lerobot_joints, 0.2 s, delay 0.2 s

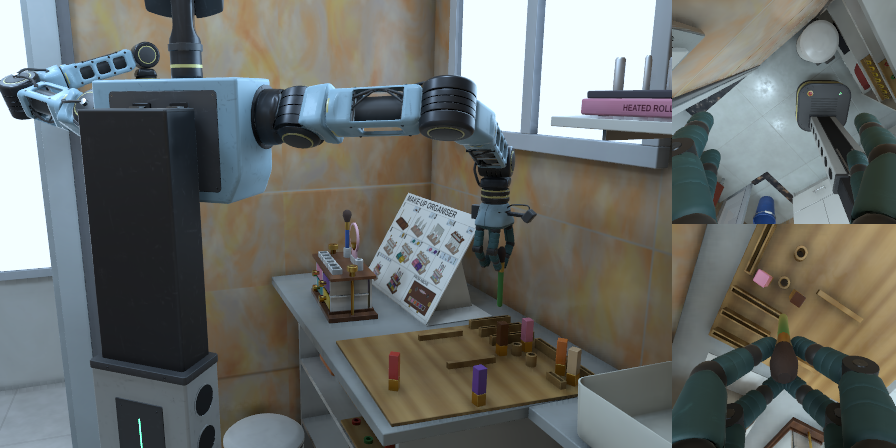R joints 59 101 -82 96 -87 67 17, 332 -569 207, 1 -1 -100, -93 37 -1, 8, tips 18 -12 130, 19 12 131, -19 6 131, -19 -5 131. L joints 147 82 -122 122 110 -107 131, 353 334 451, 0 0 -100, 0 -100 0, 112, tips 19 66 131, 19 -66 131, -19 -66 131, -19 66 131. Torso joints 859. Base. Camera -952 -696 568, 91 35 -21, 36 -93 -1
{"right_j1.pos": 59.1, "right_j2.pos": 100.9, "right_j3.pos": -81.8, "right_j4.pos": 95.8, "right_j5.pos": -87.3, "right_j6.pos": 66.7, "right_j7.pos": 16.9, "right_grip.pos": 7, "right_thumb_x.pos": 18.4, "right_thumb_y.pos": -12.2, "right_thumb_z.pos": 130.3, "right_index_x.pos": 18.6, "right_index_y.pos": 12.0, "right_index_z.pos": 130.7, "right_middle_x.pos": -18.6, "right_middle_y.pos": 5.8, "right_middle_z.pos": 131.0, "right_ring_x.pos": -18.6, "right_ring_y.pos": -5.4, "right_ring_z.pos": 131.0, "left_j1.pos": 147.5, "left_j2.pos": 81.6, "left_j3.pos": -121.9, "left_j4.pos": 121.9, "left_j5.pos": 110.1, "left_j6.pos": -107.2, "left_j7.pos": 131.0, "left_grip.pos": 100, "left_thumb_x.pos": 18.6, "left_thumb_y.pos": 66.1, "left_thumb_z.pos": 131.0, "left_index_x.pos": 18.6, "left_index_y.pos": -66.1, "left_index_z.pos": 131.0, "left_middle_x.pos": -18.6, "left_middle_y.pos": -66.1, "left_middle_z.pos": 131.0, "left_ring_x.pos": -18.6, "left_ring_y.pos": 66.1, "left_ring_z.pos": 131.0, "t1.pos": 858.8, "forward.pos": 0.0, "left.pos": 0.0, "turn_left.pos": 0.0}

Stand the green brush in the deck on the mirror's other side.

{"right_j1.pos": 61.0, "right_j2.pos": 95.9, "right_j3.pos": -72.9, "right_j4.pos": 112.6, "right_j5.pos": -92.0, "right_j6.pos": 77.8, "right_j7.pos": 10.7, "right_grip.pos": 0, "right_thumb_x.pos": 18.4, "right_thumb_y.pos": -5.0, "right_thumb_z.pos": 127.3, "right_index_x.pos": 18.6, "right_index_y.pos": -0.8, "right_index_z.pos": 125.6, "right_middle_x.pos": -18.6, "right_middle_y.pos": -7.2, "right_middle_z.pos": 124.8, "right_ring_x.pos": -18.6, "right_ring_y.pos": 7.5, "right_ring_z.pos": 124.8, "left_j1.pos": 147.5, "left_j2.pos": 81.6, "left_j3.pos": -121.9, "left_j4.pos": 121.9, "left_j5.pos": 110.1, "left_j6.pos": -107.2, "left_j7.pos": 131.0, "left_grip.pos": 100, "left_thumb_x.pos": 18.6, "left_thumb_y.pos": 66.1, "left_thumb_z.pos": 131.0, "left_index_x.pos": 18.6, "left_index_y.pos": -66.1, "left_index_z.pos": 131.0, "left_middle_x.pos": -18.6, "left_middle_y.pos": -66.1, "left_middle_z.pos": 131.0, "left_ring_x.pos": -18.6, "left_ring_y.pos": 66.1, "left_ring_z.pos": 131.0, "t1.pos": 858.8, "forward.pos": 0.0, "left.pos": 0.0, "turn_left.pos": 0.0}
